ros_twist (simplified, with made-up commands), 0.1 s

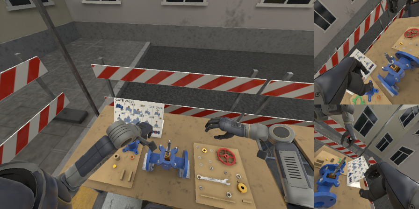R 475 -200 1124, 18 42 -89, 34 82 45, 40, tips 15 19 125, 21 74 126, 4 75 125, -12 75 122, -27 77 109. L 400 114 1099, 0 0 -100, -95 31 0, 15, tips 15 -26 124, 15 -68 125, 7 -43 74, -10 -40 66, -22 -39 60. Base. Camera 113 14 1641, 70 12 -70, 17 -99 0

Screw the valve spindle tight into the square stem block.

right_twist: {linear: {x: 0.000, y: 0.000, z: 0.000}, angular: {x: 0.00, y: 0.00, z: 0.00}}
right_gripper: {position: 0.040}
right_thumb: {thumb_x: 0.000, thumb_y: 0.000, thumb_z: 0.000}
right_index: {index_x: 0.000, index_y: 0.000, index_z: 0.000}
right_middle: {middle_x: 0.000, middle_y: 0.000, middle_z: 0.000}
right_ring: {ring_x: 0.000, ring_y: 0.000, ring_z: 0.000}
right_little: {little_x: 0.000, little_y: 0.000, little_z: 0.000}
left_twist: {linear: {x: 0.038, y: -0.109, z: 0.006}, angular: {x: -0.01, y: 0.03, z: 1.04}}
left_gripper: {position: 0.015}
left_thumb: {thumb_x: 0.000, thumb_y: 0.000, thumb_z: 0.000}
left_index: {index_x: 0.000, index_y: 0.000, index_z: 0.000}
left_middle: {middle_x: 0.000, middle_y: 0.000, middle_z: 0.000}
left_ring: {ring_x: 0.000, ring_y: 0.000, ring_z: 0.000}
left_little: {little_x: 0.000, little_y: 0.000, little_z: 0.000}
cmd_vel: {linear: {x: 0.000, y: 0.000}, angular: {z: 0.00}}
